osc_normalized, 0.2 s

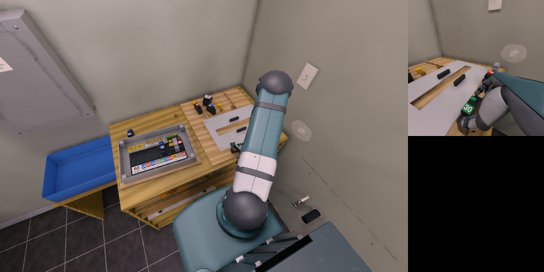R 389 -256 69, 64 7 -76, 11 -99 0, 38, tips 15 11 124, 15 83 125, 6 44 74. Base. Head -24 54. Camera 7 143 870, 54 -24 -81, -41 -91 0

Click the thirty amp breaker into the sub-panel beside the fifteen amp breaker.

[0.000, 0.000, 0.000, 0.000, 0.000, 0.000, 0.40, -0.001, 0.040, 0.001, 0.000, -0.029, 0.001, 0.000, 0.000, 0.000, 0.000, 0.000, 0.000, 0.000, 0.000]
